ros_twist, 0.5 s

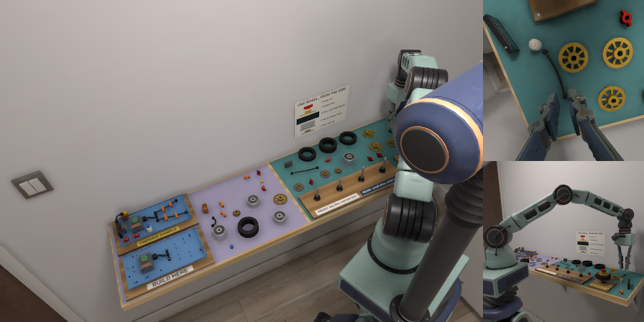R 344 -566 62, -1 0 -100, 38 92 0, 16. Base. Camera -114 589 1005, 57 -43 -70, -68 -72 -11

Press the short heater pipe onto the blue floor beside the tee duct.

twist: {linear: {x: -0.013, y: 0.004, z: -0.075}, angular: {x: 0.00, y: 0.00, z: 0.00}}
gripper: {position: 0.016}
cmd_vel: {linear: {x: 0.000, y: 0.000}, angular: {z: 0.000}}
